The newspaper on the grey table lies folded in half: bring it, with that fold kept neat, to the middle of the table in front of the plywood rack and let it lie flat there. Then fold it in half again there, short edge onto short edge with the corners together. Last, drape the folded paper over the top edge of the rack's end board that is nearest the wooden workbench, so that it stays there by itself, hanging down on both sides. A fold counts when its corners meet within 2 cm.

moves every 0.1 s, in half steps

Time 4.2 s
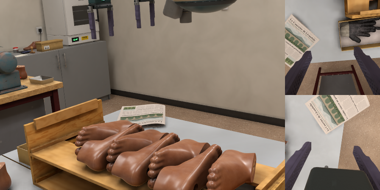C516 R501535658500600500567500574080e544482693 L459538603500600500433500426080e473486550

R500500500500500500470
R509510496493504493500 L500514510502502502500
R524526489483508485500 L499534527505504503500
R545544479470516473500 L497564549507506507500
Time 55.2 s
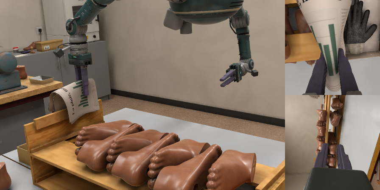C516 R582602646433517427512599513016e614537693 L442583561499600500425499566017e482491539

L500500500500500500492
L500500500500500500515
hold
hold
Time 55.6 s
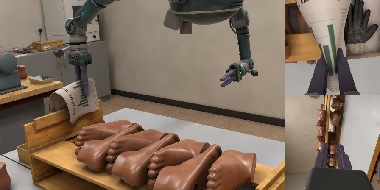C516 R582602646433517427512599513016e614537693 L442583561500600500425500566014e482491539

hold
hold
hold
L500506500500500500519
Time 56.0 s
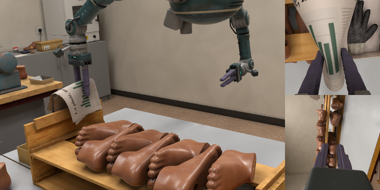C516 R582602646433517427512599513016e614537693 L442583561500600500425500566031e482491539

L500518500
L500532500500500500540
L500540500
L500544500
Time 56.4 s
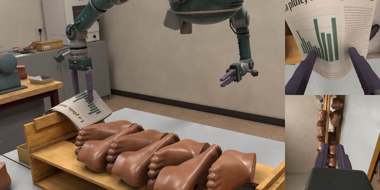C516 R582602646433517427512599513016e614537693 L441588561500600500425500566067e481495539

L500544500
L500540500
L500534500
L500526500
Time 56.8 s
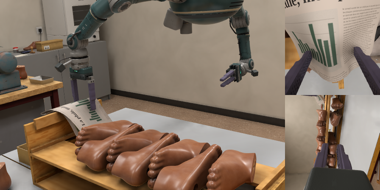C516 R582602646433517427512599513016e615537693 L441596561500600500425500566080e480501541

hold
L500492500
L500462500
L503432504
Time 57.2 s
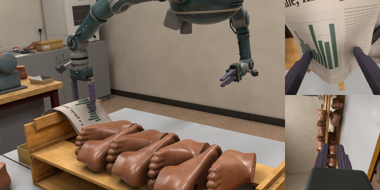C516 R582602646433517427512599513016e614537693 L442594562500600500425500566080e480500540

L507406507
L523404524
L542418549e520448488
L563442571e518470488
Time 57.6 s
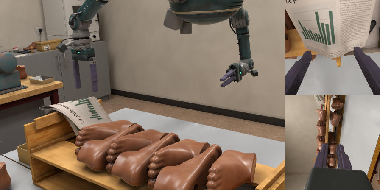C516 R582602646433517427512599512016e614537693 L445577566499600500425499566080e483487538

L573458583e511490492
L573468581e502502498
L561476570
L542484549
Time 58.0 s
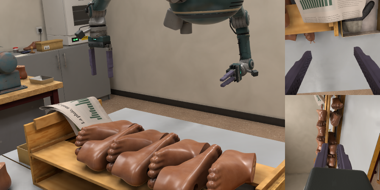C516 R582602646433517427512599512016e614537693 L459570581499600500425499566080e484486537

L521494524
hold
hold
hold
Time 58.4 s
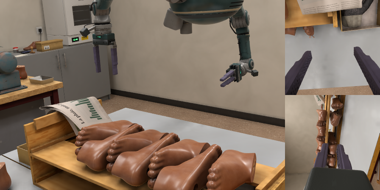C516 R582602646433517427512599513016e614537693 L461569584500600500425500566080e484488538

L482502481
L464504460
L440508432
L425510417
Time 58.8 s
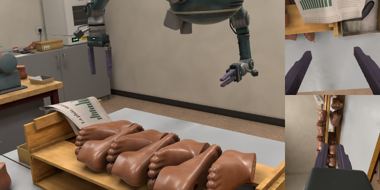C516 R582602646433517427512599513016e614537693 L455570577500600500425500566080e485485537

L414512407
L411512401
L414518405
L417526410
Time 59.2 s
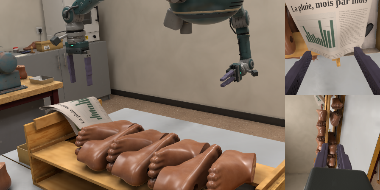C516 R582602646433517427512599513016e615537693 L439573559500600501425500566080e484488537

L433540428
L449548447
L470554471
L486554489
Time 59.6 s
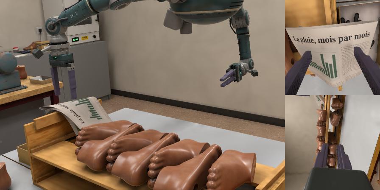C516 R582602646433517427512599513016e615537693 L428581547500600501425499566080e479500541

L496554499
L498550500
L498548500
L498546500
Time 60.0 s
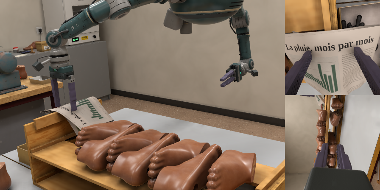C516 R582602646433517427512599513016e614537693 L428591547500600501425500566080e478507545

L498540500
L500530502500500500490
L500518502500500500490
L500508502500500500490
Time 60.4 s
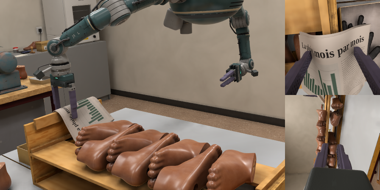C516 R582602646433517427512599513016e614537693 L427597547500600501425500566080e477512547

hold
hold
L500502500500500500490
L500500500500500500490
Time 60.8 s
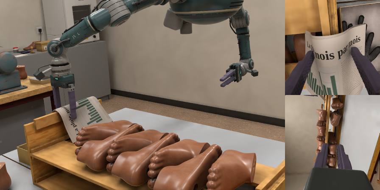C516 R582602646433517427512599513016e614537693 L427597547500600500425500566071e477512548

L500500500500500500490
L500500500500500500490
L500500500500500500490
L500500500500500500490
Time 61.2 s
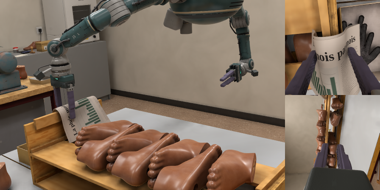C516 R582602646433517427512599513016e614537693 L427597547500600500425500566054e477512548

L500500500500500500490
L500500500500500500490
hold
L500500500500500500497
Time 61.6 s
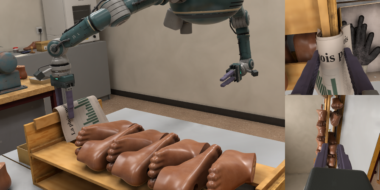C516 R582602646433517427512599513016e614537693 L427597547500600500425500566041e477512548

hold
L500498500
L500490500
L500480500
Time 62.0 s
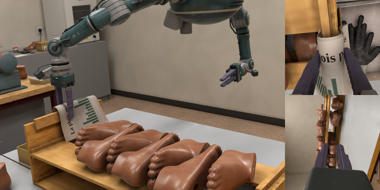C516 R582602646433517427512599513016e614537693 L427596547500600500425500566041e477512547

L500468498
L502460498
L502456498
L502456500
